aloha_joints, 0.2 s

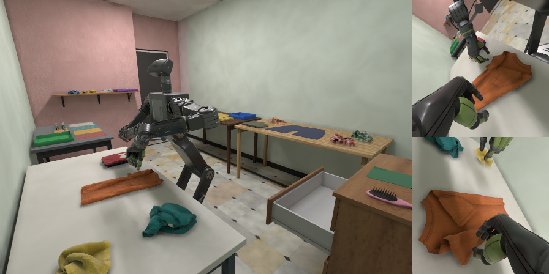R joints 41 16 -81 128 18 -99 54, 276 35 872, -6 -15 -99, 80 59 -14, 24, tips 15 27 125, 21 66 126, 4 66 125, -12 66 122, -28 68 109. L joints 71 86 -84 121 111 -51 -72, 353 278 955, 22 0 -98, 1 100 0, 13, tips 15 -27 124, 15 -67 125, 7 -43 74, -10 -40 66, -21 -39 59. Torso joints 463. Base. Camera 635 1254 1370, -57 -77 -27, -80 60 -2
[1.232, 1.495, -1.470, 2.116, 1.939, -0.891, -1.252, 0.14, 0.015, -0.027, 0.124, 0.015, -0.067, 0.125, 0.007, -0.043, 0.074, -0.010, -0.040, 0.066, -0.021, -0.039, 0.059, 0.708, 0.280, -1.421, 2.233, 0.316, -1.735, 0.937, 0.25, 0.015, 0.027, 0.125, 0.021, 0.066, 0.126, 0.004, 0.066, 0.125, -0.012, 0.066, 0.122, -0.028, 0.068, 0.109, 0.463, 0.000, 0.000, 0.000]

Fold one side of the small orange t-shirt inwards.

[1.231, 1.495, -1.470, 2.115, 1.939, -0.891, -1.252, 0.14, 0.015, -0.026, 0.124, 0.015, -0.067, 0.125, 0.007, -0.043, 0.073, -0.010, -0.041, 0.066, -0.021, -0.039, 0.059, 0.645, 0.336, -1.415, 2.293, 0.212, -1.748, 1.046, 0.25, 0.015, 0.027, 0.124, 0.021, 0.066, 0.126, 0.004, 0.067, 0.126, -0.012, 0.067, 0.122, -0.028, 0.069, 0.109, 0.463, 0.000, 0.000, 0.000]
